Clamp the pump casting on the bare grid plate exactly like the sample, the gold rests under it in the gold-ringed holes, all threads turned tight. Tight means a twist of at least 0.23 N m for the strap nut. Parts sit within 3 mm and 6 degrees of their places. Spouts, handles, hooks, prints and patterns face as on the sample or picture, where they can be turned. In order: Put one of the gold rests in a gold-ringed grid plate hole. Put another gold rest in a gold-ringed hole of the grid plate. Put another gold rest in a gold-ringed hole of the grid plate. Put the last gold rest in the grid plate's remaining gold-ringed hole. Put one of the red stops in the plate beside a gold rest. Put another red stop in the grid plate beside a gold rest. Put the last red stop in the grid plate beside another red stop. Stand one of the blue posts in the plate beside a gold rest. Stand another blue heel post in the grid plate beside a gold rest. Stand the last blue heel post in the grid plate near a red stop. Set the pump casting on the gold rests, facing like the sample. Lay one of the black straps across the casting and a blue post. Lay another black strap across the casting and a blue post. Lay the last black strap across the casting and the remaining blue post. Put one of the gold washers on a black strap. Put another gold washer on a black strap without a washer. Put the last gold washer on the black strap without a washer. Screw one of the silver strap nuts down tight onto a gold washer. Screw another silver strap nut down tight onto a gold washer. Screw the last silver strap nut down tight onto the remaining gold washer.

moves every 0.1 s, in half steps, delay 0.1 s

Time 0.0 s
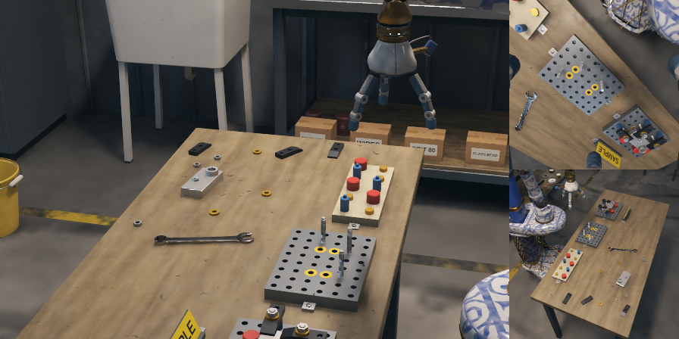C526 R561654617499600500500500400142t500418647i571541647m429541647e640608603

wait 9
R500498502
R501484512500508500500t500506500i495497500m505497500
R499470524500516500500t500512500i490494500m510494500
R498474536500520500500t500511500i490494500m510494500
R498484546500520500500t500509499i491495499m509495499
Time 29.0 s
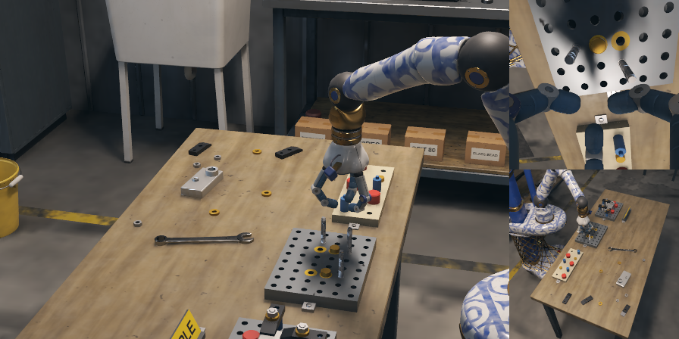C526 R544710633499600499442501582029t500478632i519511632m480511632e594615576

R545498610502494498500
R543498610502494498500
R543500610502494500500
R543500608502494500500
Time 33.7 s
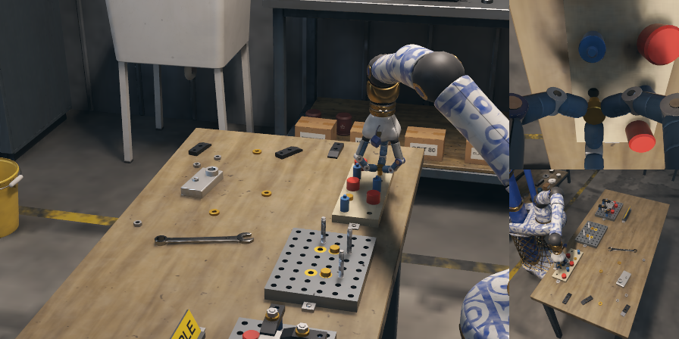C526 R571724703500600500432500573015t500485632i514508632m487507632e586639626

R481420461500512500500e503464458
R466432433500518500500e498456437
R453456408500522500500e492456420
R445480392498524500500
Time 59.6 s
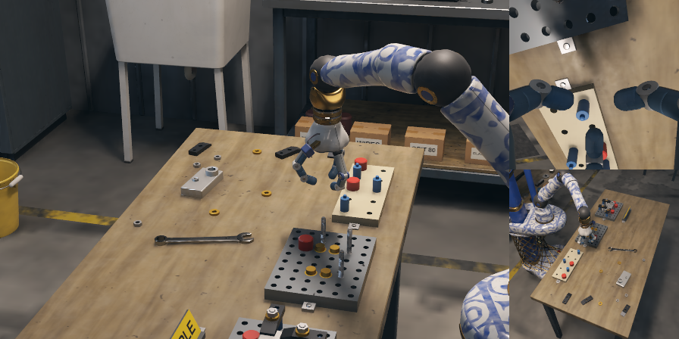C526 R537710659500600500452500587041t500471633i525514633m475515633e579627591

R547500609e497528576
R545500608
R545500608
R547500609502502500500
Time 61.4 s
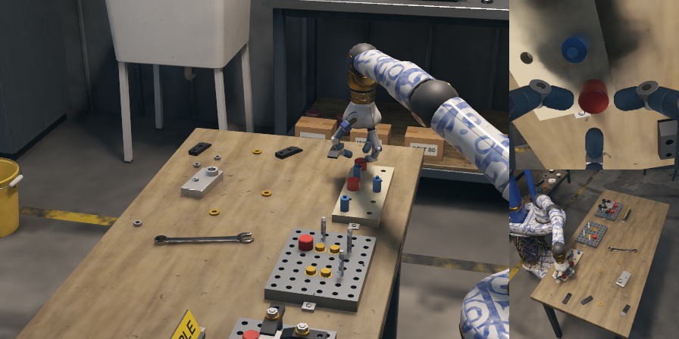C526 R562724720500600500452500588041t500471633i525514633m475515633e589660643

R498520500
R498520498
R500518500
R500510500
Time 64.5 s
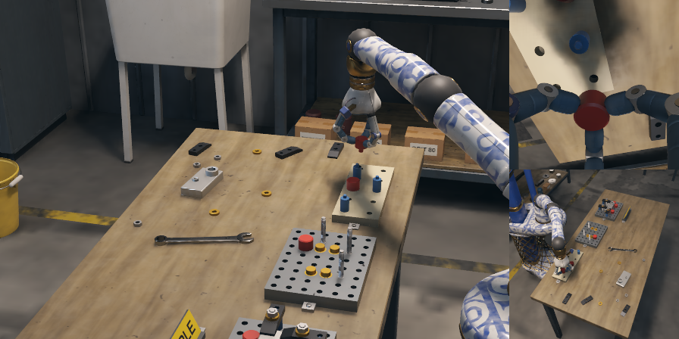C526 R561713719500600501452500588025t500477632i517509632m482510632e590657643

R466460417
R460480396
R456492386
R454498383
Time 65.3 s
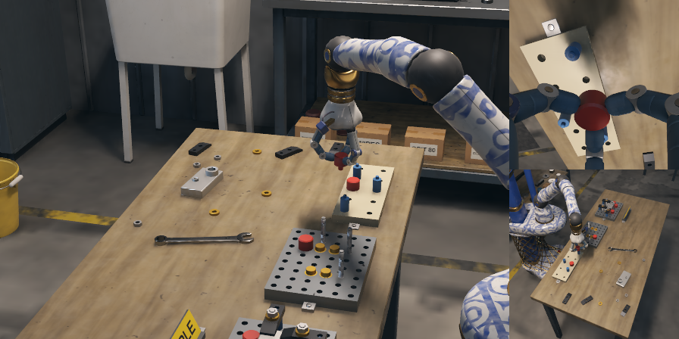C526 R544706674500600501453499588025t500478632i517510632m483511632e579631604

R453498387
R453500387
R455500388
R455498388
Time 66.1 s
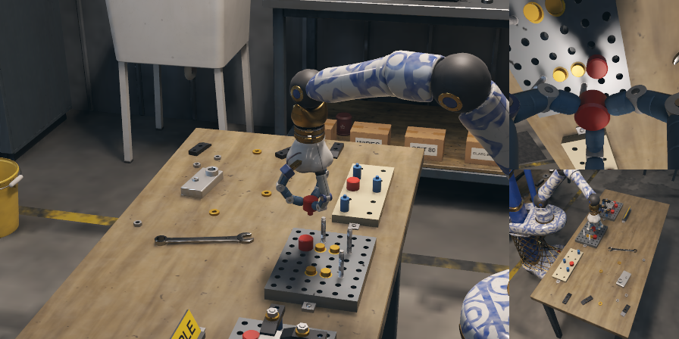C526 R523707623500600501453500588025t500478632i517510632m483511632e583623574

R463542407
R471562428
R483566460
R494556485
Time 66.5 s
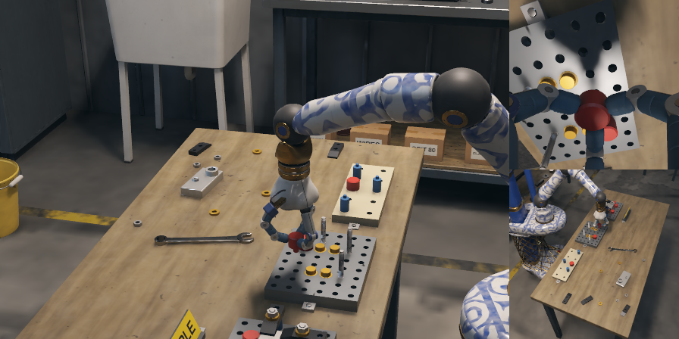C526 R516718605501600501453500588025t500478632i517510632m483511632e581626565

R499532496
R502510500i490497495m510494494
hold
hold
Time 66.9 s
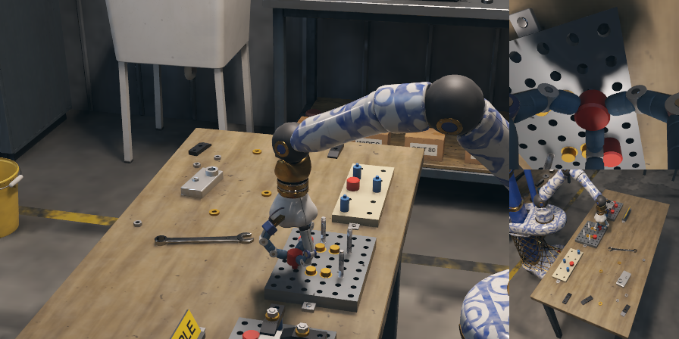C526 R516724604501600501453500588025t500478632i517510632m483511632e578628564

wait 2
R500500498
R502502498
R502504498
R500504498
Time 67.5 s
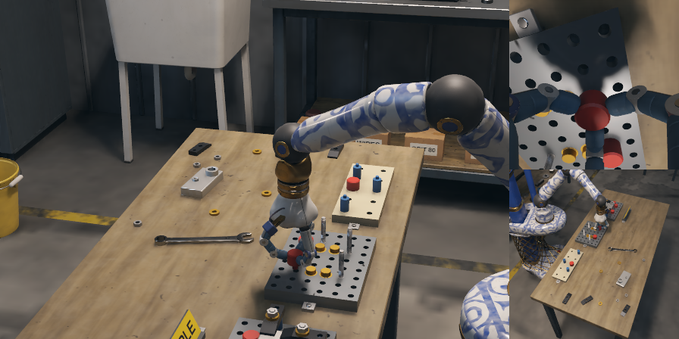C526 R516724603500600500453500588025t500478632i517510632m483511632e578628564

R500506500
R500508500
R500508500e495506495
R500510500e495506495
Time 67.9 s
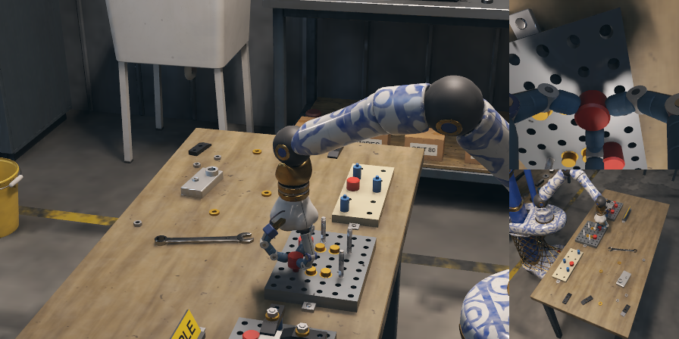C526 R516726603500600500453500588025t500478631i516510632m483511632e578629563

R500516500e494506499
R500516500e494506499
R500506500e498504500
Re500502500
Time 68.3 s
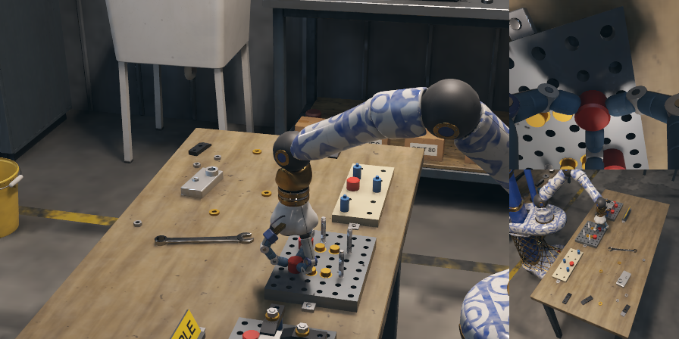C526 R516728603501600500453500588025t500478631i516511632m482511632e577630563

hold
Rm511495493
Rt500505498i493497496m508496495
Rt500502500i497499499m503499499
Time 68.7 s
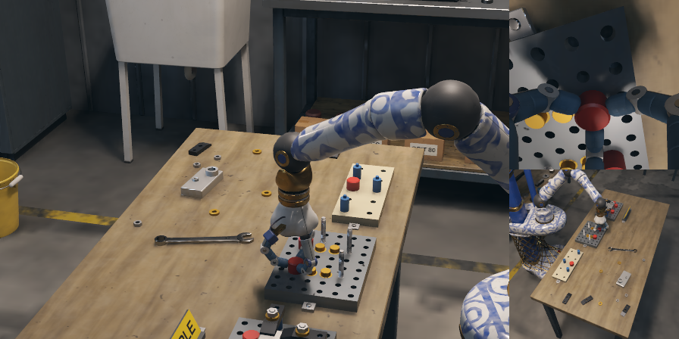C526 R516729603500600500453500588025t500478631i516511632m482511632e577630563

Rt500499500i501500500m499500500
Rt500499500i501501500
Rt500498499i502501499m499501499
R500500500t500498499m498501499
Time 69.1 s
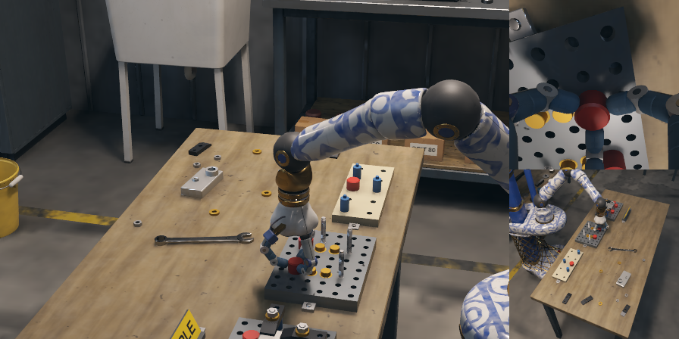C526 R516729603500600500453500588029t500476632i518511633m481511633e577630563

Rt500495500i505503500m496503500
Rm496502500
Rt500498501i505502501
hold
hold
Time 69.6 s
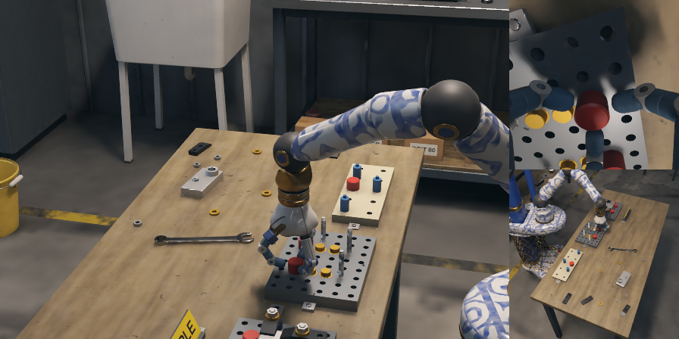C526 R516729603500600500453500588038t500472632i522514633m477514632e577630563

hold
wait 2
R500484500
R502464502t500499500i501500500m499500500
R506442515
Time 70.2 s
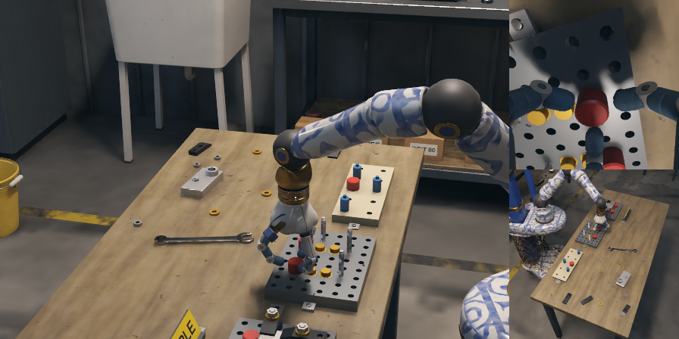C526 R516726603500600500453500588039t500472632i524514633m476514632e577630563

R514430534500504500500
R528440566498506500500
R541458596498506500500
R547480611500508500500e499494544
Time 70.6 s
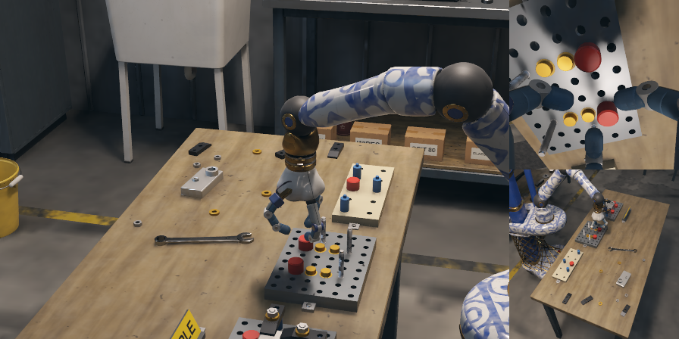C526 R521713614500600500456500590041t500471632i525514633m476514632e582624567

R550494615500508500500
R550500617500508498500
R550500617502508498500
R550500615502508500500
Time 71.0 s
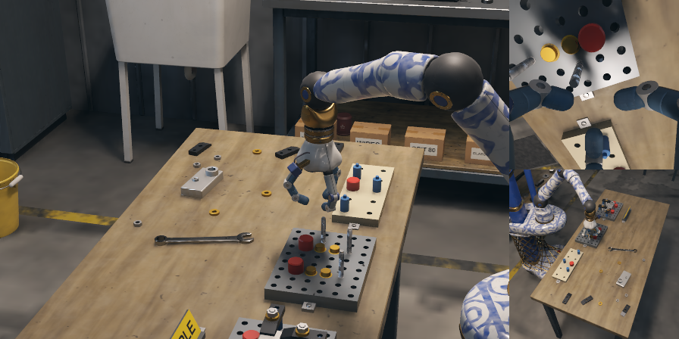C526 R531712640500600499461501592041t500471632i525514633m475514632e581624579

R550498615502508500500
R550498617502508500500
R548500617502508500500e487530573
R550502617500508500500e488536577
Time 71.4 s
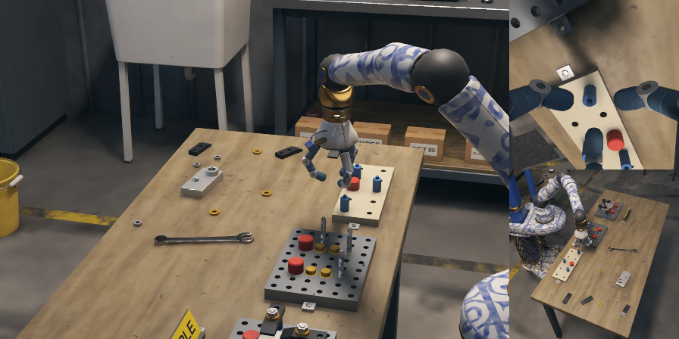C526 R542711666500600500467500594041t500471632i525514633m475514632e579627594

R548504615500508500500
R542520600502506500500
R535540579502506500500
R518554547
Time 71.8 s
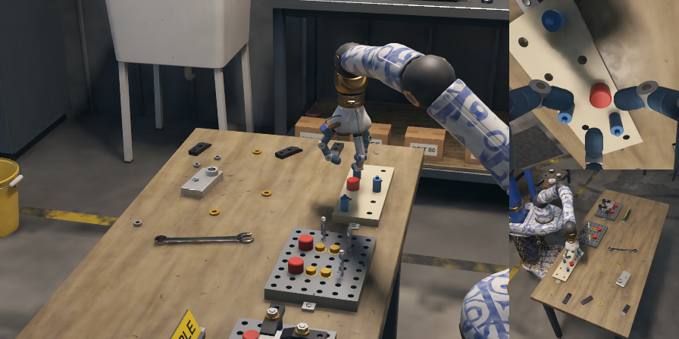C526 R552715689500600499472501596041t500471632i525514633m475514632e578636612

R508554519
R502534502
hold
hold
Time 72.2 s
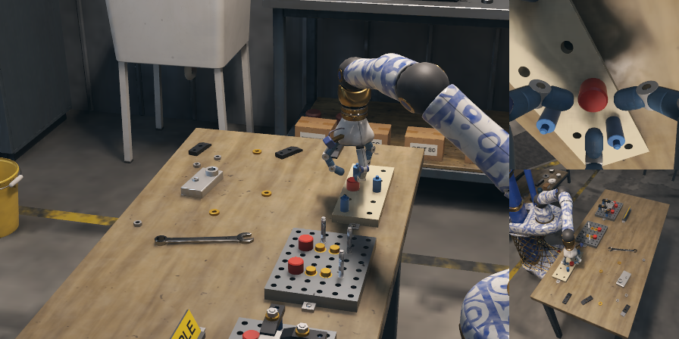C526 R554724693500600500473500596041t500471632i525514633m475514632e577642618

hold
R500506500502502500500
R500516500
R500522500
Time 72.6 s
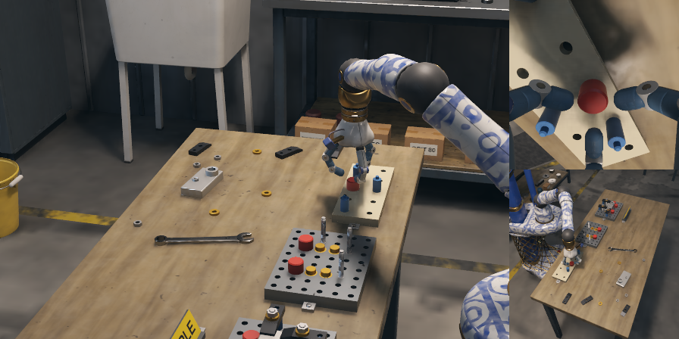C526 R554725693500600501474499597041t500471632i525514633m475514632e577641618

R500522500
R500518500
R500512500
hold
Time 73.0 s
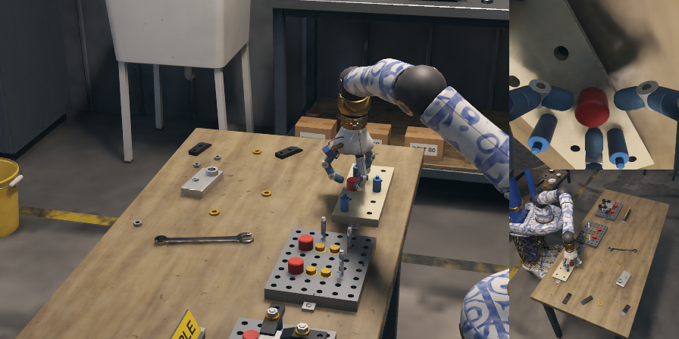C526 R554729693500600501474499597041t500471632i525514633m475514632e576643618

hold
Rt500503500i497499499m502499500
Rt500506500i495497499m504498500
Ri495498500
Ri496498500m504498500
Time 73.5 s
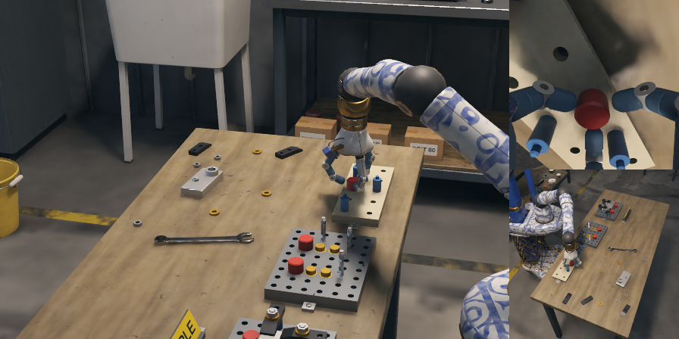C526 R554730693500600501474499597035t500475632i522513632m478513632e576643618

Rt500498500i496498500m504498500
Ri496497500m504498500
Ri496497500m504498500
Rt500502500i498499499m502499499
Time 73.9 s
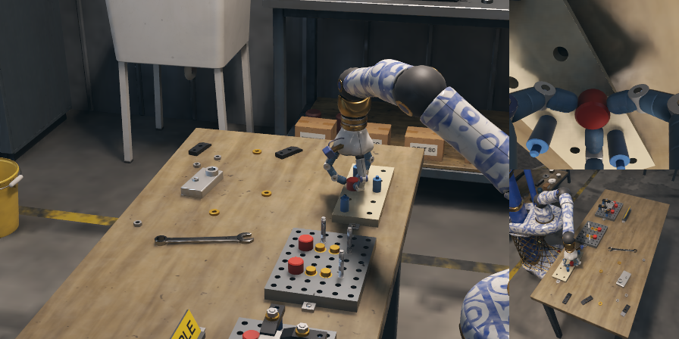C526 R554730693500600501474499597029t500474632i518510633m481511633e576643618

Rt500506498i494497496m505497496
Rt500509496i491495493m509495493
Ri490495493m510494494
hold
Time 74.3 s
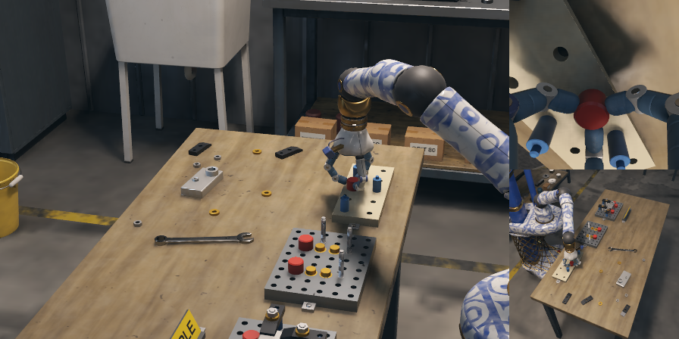C526 R554730693500600501474499597026t500477632i517510632m483510631e576643618

Rm509495495
hold
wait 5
R500488498
R500476498
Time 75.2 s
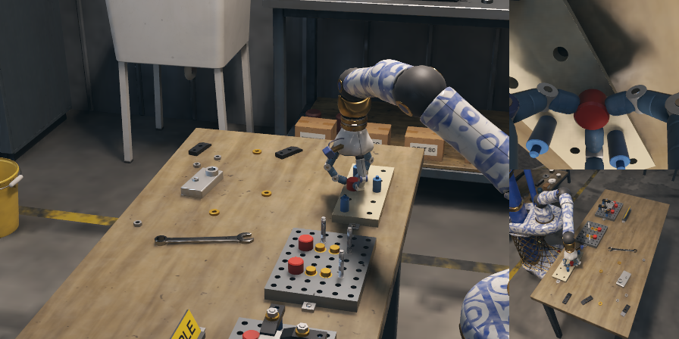C526 R554730693500600501474499597025t500477632i517510632m483510631e576643618

R500466500
R500458500
R500442500
R499428496e509482489
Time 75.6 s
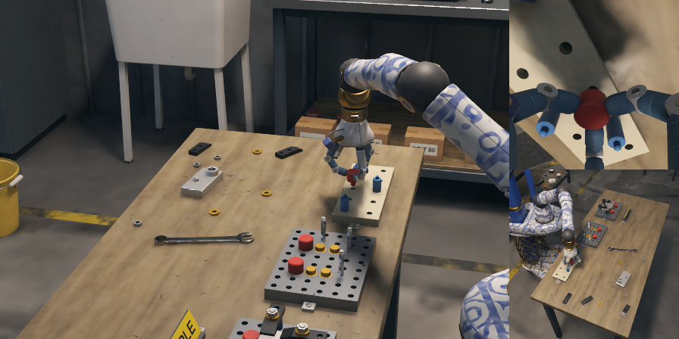C526 R554723693500600501474499597025t500477632i517510632m483510631e577641617

R493426477
R484438452500502500500
R473458422
R466480399
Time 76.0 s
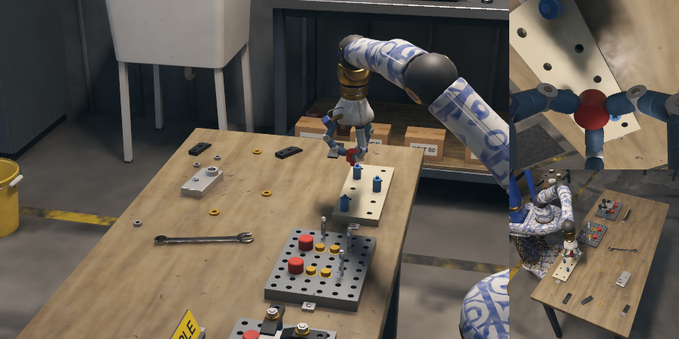C526 R552708688500600501475499597025t500477632i517510632m483510631e580634611

R461492388498502500500
R462498386t500507496m509496495e506470418
R462500386498502500500
R462500386500502500500
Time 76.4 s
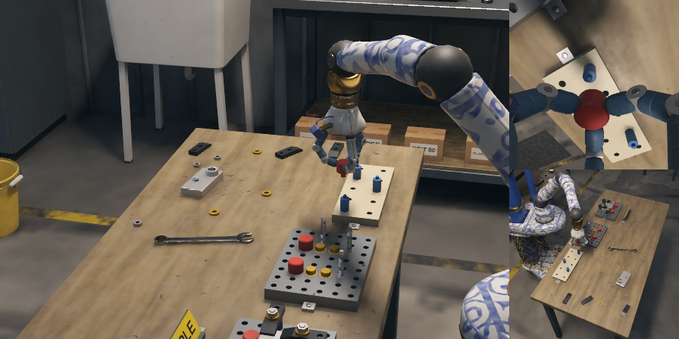C526 R544706664500600501476499597025t500477632i517510632m483510631e581626593

R462498386
R462498386498502498500
R462500386498504498500
R462500386e513494441
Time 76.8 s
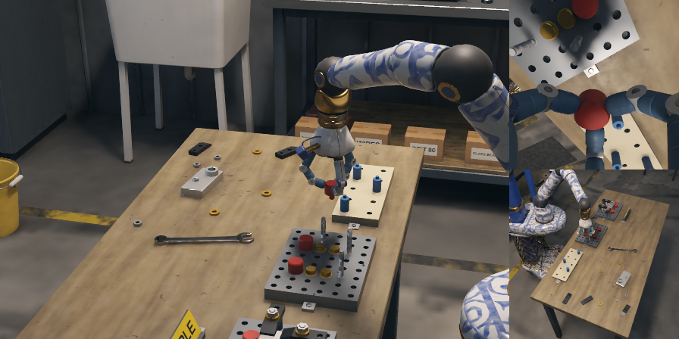C526 R536706639500600501477499597025t500477632i517510632m483511631e585621578

R462498386e513498443
R461502388498502500500e512500449
R461510390e508504453
R463522395500502502500e502510454
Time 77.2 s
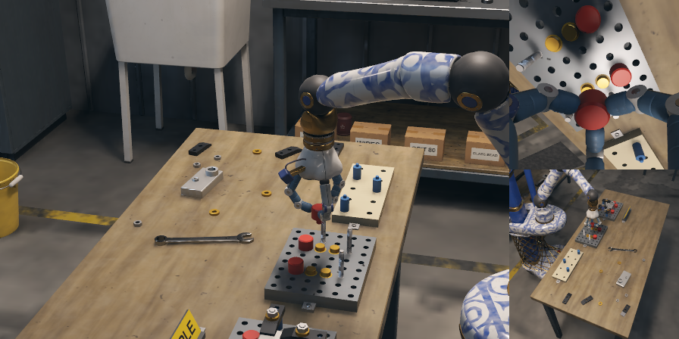C526 R527706614500600501479499598025t500477632i517510632m483511631e589620565

R470544418
R483564445
R491566475
R499554494
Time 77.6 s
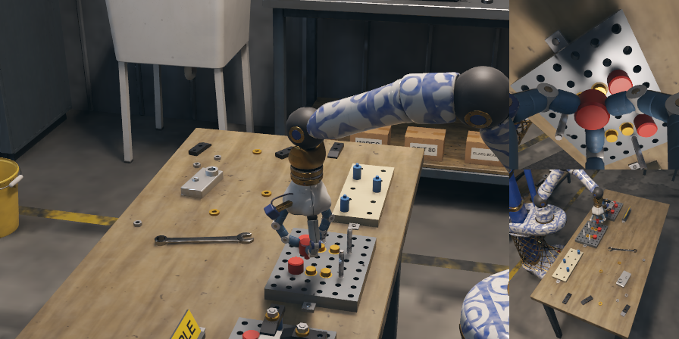C526 R521716595500600501480499598025t500477632i517510632m483511631e587623556

R500530502
hold
Ri490496494
R502498500
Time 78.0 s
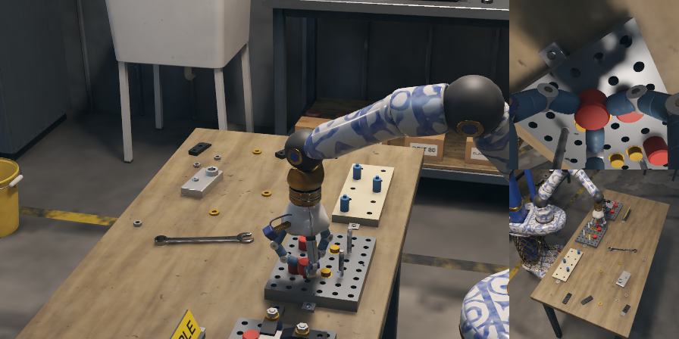C526 R521723594500600501480499598025t500477632i517510632m483511631e584626556

hold
R502502500498500502500
R504504500496500501500
R504504500496500501500
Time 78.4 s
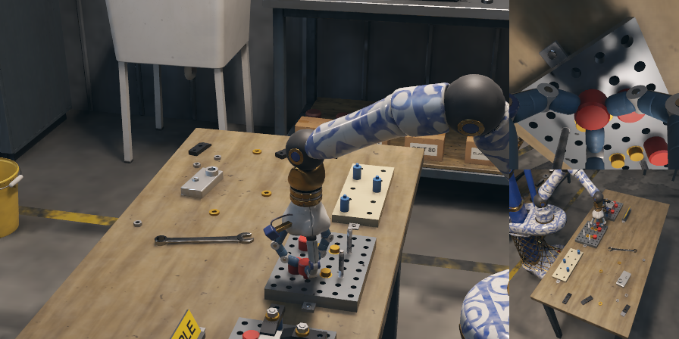C526 R521724594499600500480500598025t500477631i517510632m483511631e584625556

R502504500
R500506500
R500508500
R500510500
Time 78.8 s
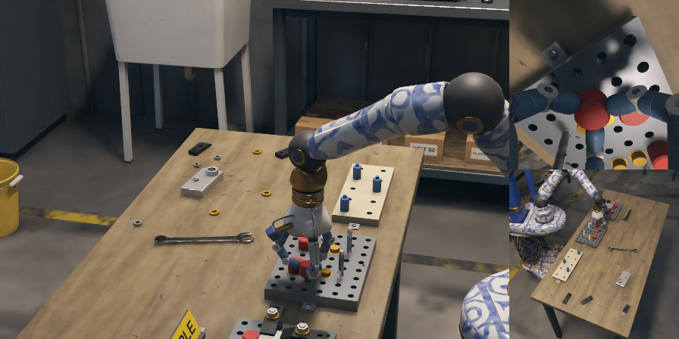C526 R521725594498600498480501598025t500477631i517510632m483511631e584625557

R500510500
R500512500
R500510500
R500506500
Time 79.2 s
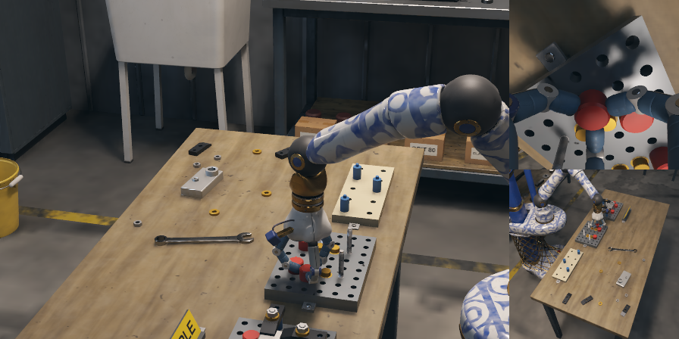C526 R521728594499600498480501598025t500478631i517510632m483511631e583626557

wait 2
R500500500t500505497i493497496m507497497
Rt500502499i497499499m503499499
Rt500499500i501500500m499500500
Rt500499500i501501500m499500500
